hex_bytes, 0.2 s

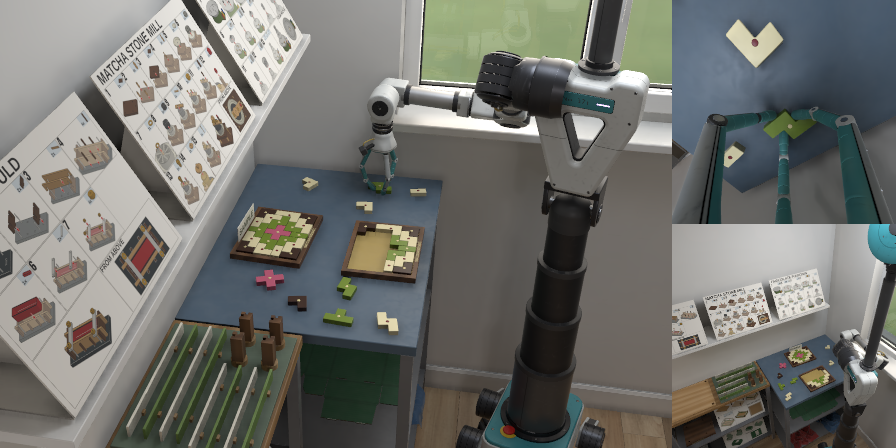R 133 1306 2176, 1 100 6, -28 -5 96, 27, tips 0 -20 199, 17 10 199, -18 10 199. Base. Camera 2198, 0 55 83, 100 0 0

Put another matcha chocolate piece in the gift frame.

7FE809746800800800EE1800800800800800800800800800800800800
